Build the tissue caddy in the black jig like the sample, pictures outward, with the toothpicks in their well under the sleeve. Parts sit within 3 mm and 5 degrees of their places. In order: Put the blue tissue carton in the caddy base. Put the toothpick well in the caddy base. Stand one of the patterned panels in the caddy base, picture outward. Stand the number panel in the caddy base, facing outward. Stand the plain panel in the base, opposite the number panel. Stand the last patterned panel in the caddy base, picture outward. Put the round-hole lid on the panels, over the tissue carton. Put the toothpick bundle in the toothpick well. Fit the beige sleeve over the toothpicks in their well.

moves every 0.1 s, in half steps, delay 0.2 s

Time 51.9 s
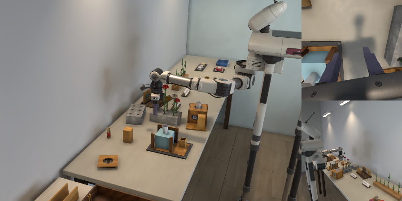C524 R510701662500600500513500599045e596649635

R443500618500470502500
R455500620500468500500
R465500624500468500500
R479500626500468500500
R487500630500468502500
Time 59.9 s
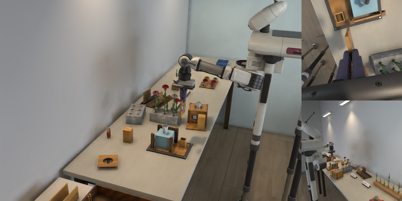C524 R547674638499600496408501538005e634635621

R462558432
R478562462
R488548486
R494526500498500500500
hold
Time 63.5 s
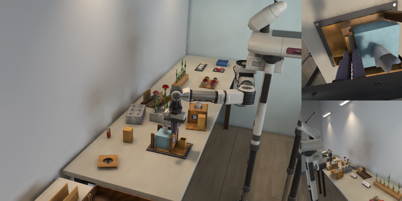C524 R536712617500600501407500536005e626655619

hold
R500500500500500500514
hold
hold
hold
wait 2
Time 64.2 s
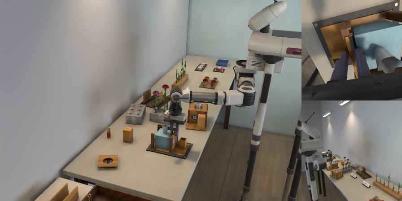C524 R536713617500600501407500536019e626656619

R500476500
R500450502
R498416506
R498398516500500500526e494458508
R494384536
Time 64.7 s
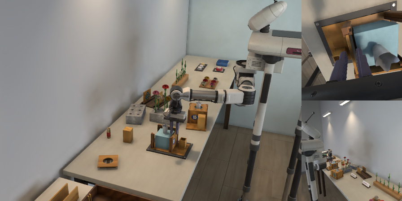C524 R536708617500600501407500536019e626653619

R494388556500502500500
R490400580500504500500
R486416598500504500500
R482438612500504500500
R481456620500506498500
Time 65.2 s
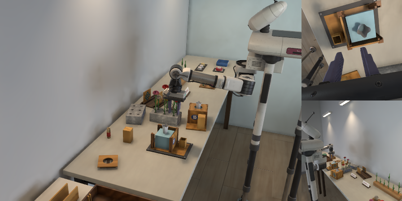C524 R535682627500600500407500538043e623641622

R479468626500506500500
R479472628500506500500
R481474628
R481474628502504500500
R479474630502506500500
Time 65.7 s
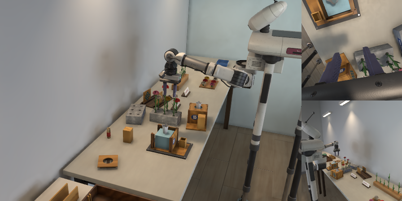C524 R530670657500600500409500542045e613632629

R479474630502506500500
R479474628500506500500
R481474628
R481474628500506500500
R481478628
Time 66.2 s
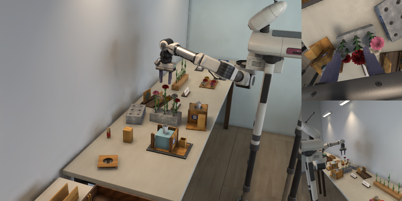C524 R525664689500600500411500546045e598626641

R479486630500506500500e438494580
R479498630500506502500
R479518628502506502500
R481536622502504500500
R484562610500504500500
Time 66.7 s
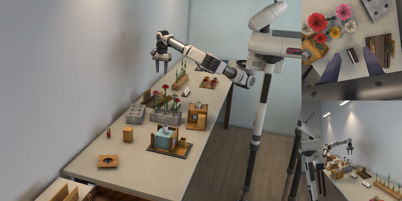C524 R520659722500600499413500550045e583623661

R486584594500504500500
R488604572
R490614552502502502500
R494616534500502502500
R498608520
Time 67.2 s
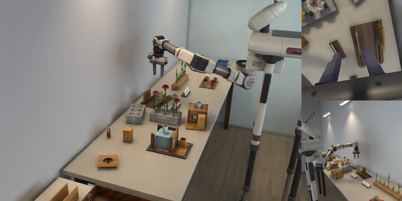C524 R516676748500600500415501553045e571629677

R498582510
R498556502
R500528500
hold
hold
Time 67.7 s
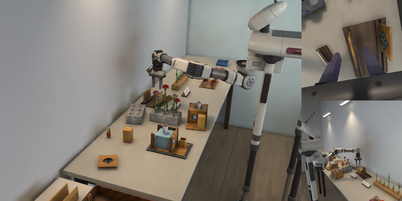C524 R515699753500600500415500553045e567640679

hold
hold
R508514510500500500479
R514530520
R516544522
R510548514
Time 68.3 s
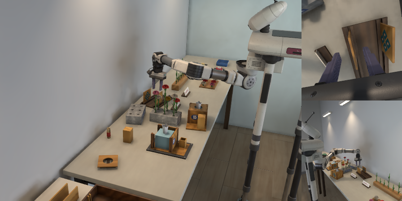C524 R516702754500600500415500553045e567640679

R506546506
R500538502
R500522500
R500508502
R500500500
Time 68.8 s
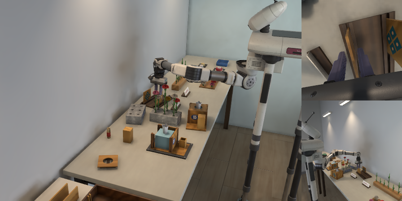C524 R518713756500600500415500553024e565645680

hold
hold
hold
R500500500500500500476
hold
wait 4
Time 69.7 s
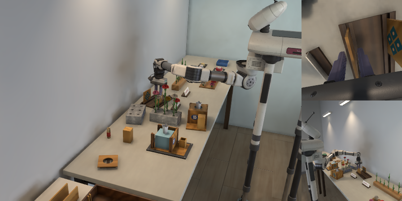C524 R518713756500600500415500553019e565646680

hold
hold
R500478500
R498452498
R492422488
R482412472500498500500e512466490
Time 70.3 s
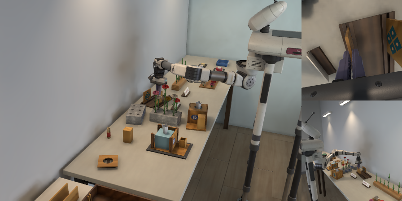C524 R518711756500600500415500553005e565645680

R460430440e512480478
R438460412498496500500
R426480394498494500500
R426484392
R426486392498496500500
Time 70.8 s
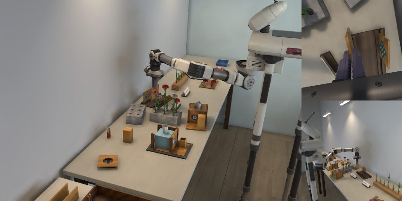C524 R508695743500600499414500552005e568639676

R428486392498496500500
R434486390498494502500
R441484384498494502500
R453484378498494502500
R465484376
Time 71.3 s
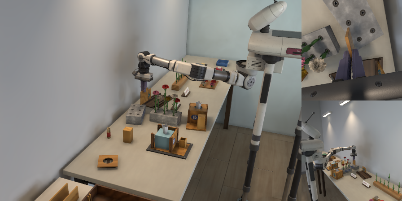C524 R491691716500600499412500548005e569640672

R483484374498494502500
R497482372498494500500
R513482372498494500500
R525484374498496500500
R539484378498496502500
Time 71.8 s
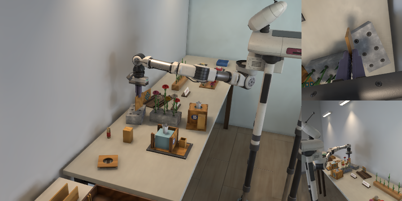C524 R485687684499600497410500544005e572640665

R549484380498494500500
R557484384498494500500
R561486386498494500500
R563484386
R562486388500496500500
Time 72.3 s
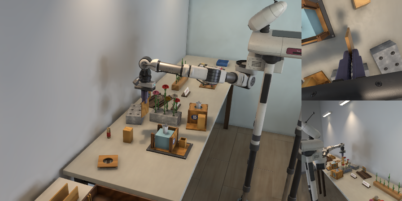C524 R496683654499600496408500540005e585637649

R556500396500496500500
R546516412498496500500
R530530444
R514534474
R502524494
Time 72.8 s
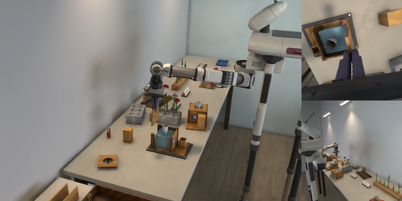C524 R510683628498600495407500537005e600636635

R500510500
hold
hold
hold
R500502500
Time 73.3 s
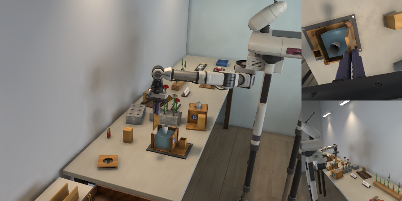C524 R511687627498600495407500537005e602638633

R500506498
R500510496
R498512498
R500510500
R500508504
R502506504502500500500
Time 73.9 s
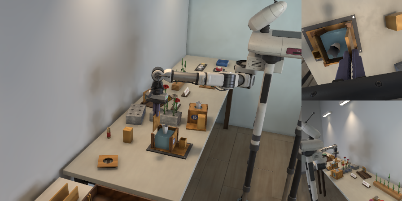C524 R511689626498600495407500537005e602638633

R500504500508500498500
R498504494510500498500
R494504496508500498500
R494504500
R496506500
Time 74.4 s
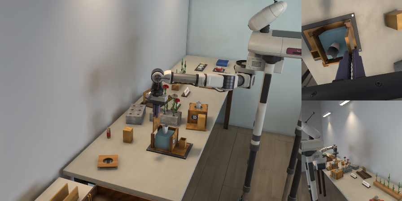C524 R511691626499600499407499537005e602640633

R498510498
R500512498
R502512498
R502508500
hold
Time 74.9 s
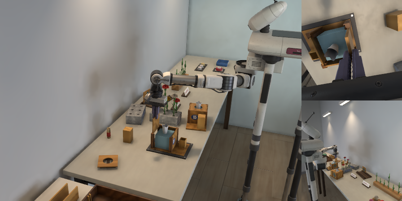C524 R510693626499600500407500537005e601641633

R500500500
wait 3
R500518500
R500540500
R500558500
R500562500
R500560500
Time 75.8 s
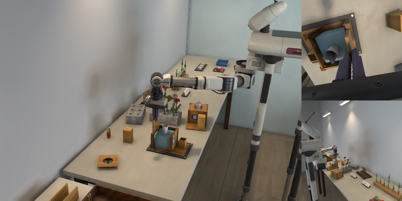C524 R511697626499600500407499536005e601643632

R500554500
R500544500
R500530500
R500516500
hold
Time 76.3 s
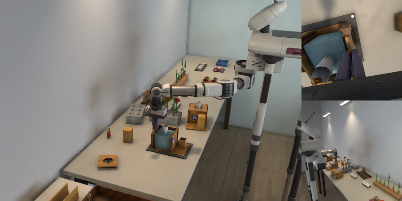C524 R511711626499600500407500536005e601650631

hold
R500500500500500498514
hold
R500500500500500500500
hold
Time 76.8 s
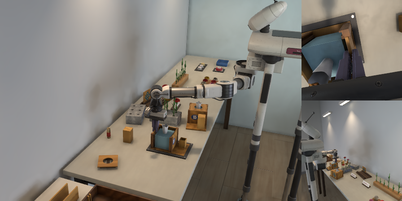C524 R511713626500600500407500536005e601651631

hold
hold
hold
hold
R500478500
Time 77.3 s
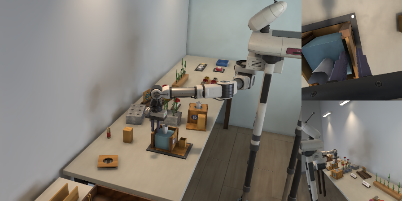C524 R511713626500600500407500536019e601651631

R498456506500500500526
R486438532
R472444564500502500500
R456464594500504500500
R450486612500506500500
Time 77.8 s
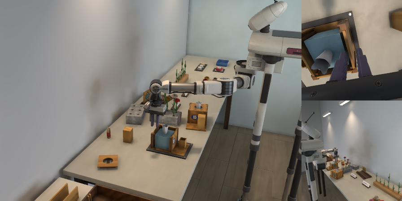C524 R509704630499600500407500536019e600647632

R445498620
R445500622500504500500
R449500622500506500500
R453500624500506500500
R461500626500504500500
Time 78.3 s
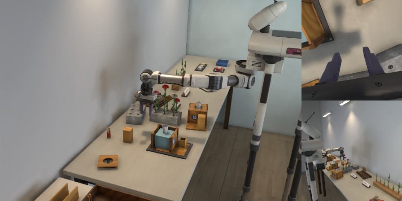C524 R496701658500600500408500540045e587645643

R469500628500504500500
R479500628500506500500
R487498630500506500500
R493498632502506500500
R497500632e470506560
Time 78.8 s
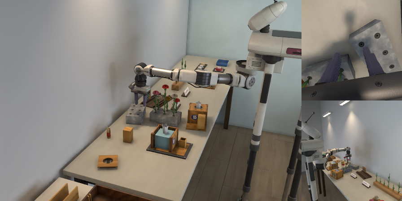C524 R488701690500600499410500545045e574645659

R501500632500504500500e474508562
R505500632500506500500
R509498632500506500500
R513500630500506500500
R517500630
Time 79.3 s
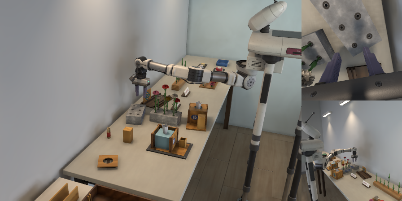C524 R488701723500600500413500549045e566646675

R519500630502504500500
R519500622502504500500
R518500606500506500500
R514500580
R510500556
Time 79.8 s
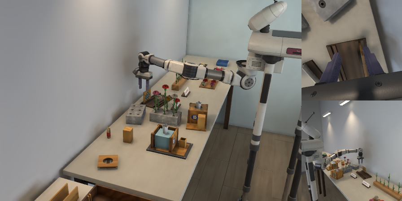C524 R492701755500600500415500552045e562646695

R506500528
R502500510
hold
hold
hold
R506514514500500500479
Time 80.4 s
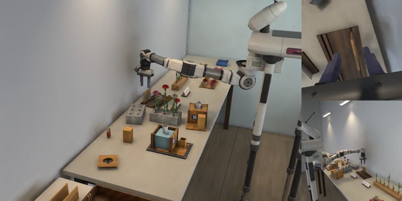C524 R494701765500600500415501553045e561646704

R512528528
R514542532500502500500
R508546520
R504546508
R500540502
R500524500
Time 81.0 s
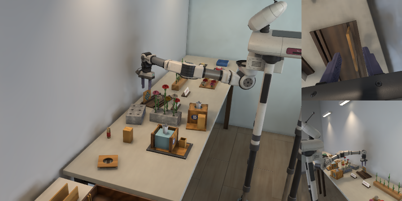C524 R496708770500600500416500554036e560650706

hold
hold
hold
hold
R500500500500500500476
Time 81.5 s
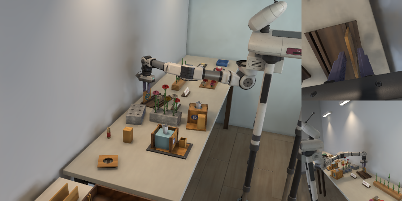C524 R496713770500600500416500554024e560652706

hold
hold
hold
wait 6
R500478500
R500452500
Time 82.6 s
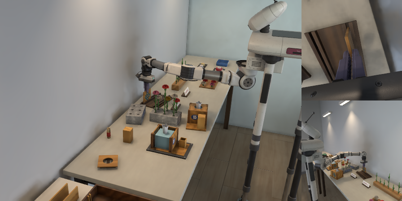C524 R496713770500600500416500554005e560652706

R500416500
R500394496
R498380488500502500500
R498376478500506500500
R496378464502510500500
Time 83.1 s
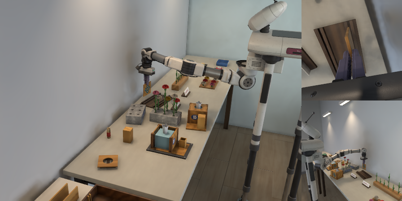C524 R496696769500600500416500554005e561645707

R492384446500512500500
R488398424500516500500
R488414408500522500500
R484438392500526502500
R483458382500528502500
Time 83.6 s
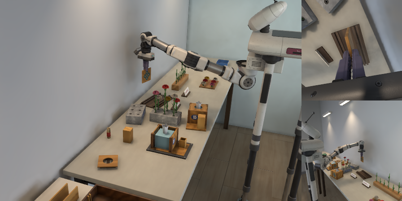C524 R494667756500600500422500562005e565632706

R483480374500530500500
R483492372500530500500
R485504370500532502500
R489508370500532502500
R493508370500532502500
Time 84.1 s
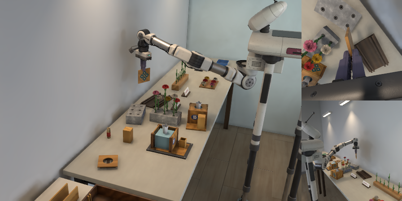C524 R490660726499600501440499580005e568628689

R499508372498530502500
R505510372498532502500
R511510370498532500500
R517508370500532500500
R523508372500532502500
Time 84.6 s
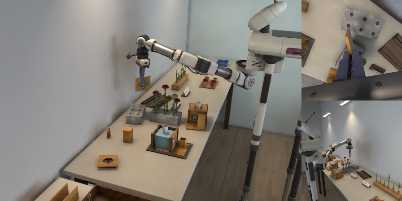C524 R490662693497600501465498594005e574629670

R529508374500532502500
R535508374498532502500
R541508376498532500500
R545508378500530500500
R549508380500530500500
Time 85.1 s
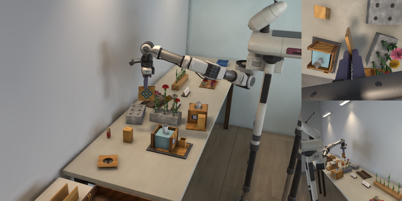C524 R497664661496600501492498600005e584631653

R551508380500530502500
R551508380498532502500
R551514382498532502500
R548532388498530500500
R542554398500526500500
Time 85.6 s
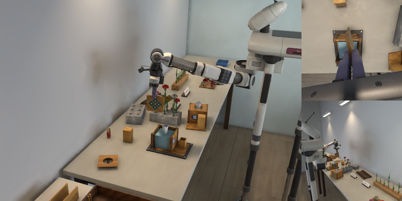C524 R509666631496600502519499598005e597633639

R530576424500518500500
R520588452498512502500
R510576478
R504552492500502500500
R500526498
